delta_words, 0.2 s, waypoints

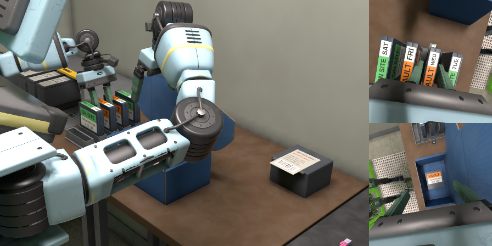R -66 477 1192, -23 94 25, 73 -1 69, 110. L -234 642 1451, 24 94 -25, -73 1 -69, 36. Base. Camera 733, 1 43 90, 100 -2 0

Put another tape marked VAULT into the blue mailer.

R right 0 tipaway 0 L right 0 close 33 B500500500
